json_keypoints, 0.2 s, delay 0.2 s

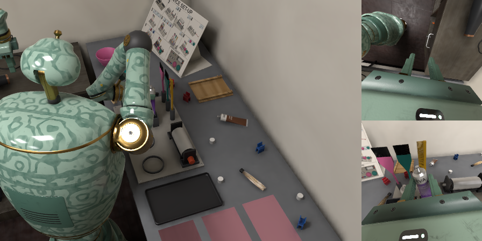R 444 -195 154, 43 -85 -29, -85 -49 17, 33. L 383 333 263, 0 0 -100, 87 48 0, 36. Base. Camera -681 -527 1160, 70 13 -70, 19 -98 0
{"right": {"points": [391.4, -93.0, 188.4, 466.3, -182.3, 149.2, 420.9, -208.5, 158.2]}, "left": {"points": [382.4, 333.0, 383.1, 406.9, 346.7, 263.1, 358.3, 319.8, 263.0]}, "base": [0.0, 0.0, 0.000]}

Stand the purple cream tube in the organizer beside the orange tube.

{"right": {"points": [389.3, -95.0, 180.3, 464.1, -184.4, 142.2, 420.5, -209.0, 147.6]}, "left": {"points": [382.6, 332.9, 383.1, 407.0, 346.6, 263.1, 358.4, 319.7, 263.0]}, "base": [0.1, 0.0, 0.000]}
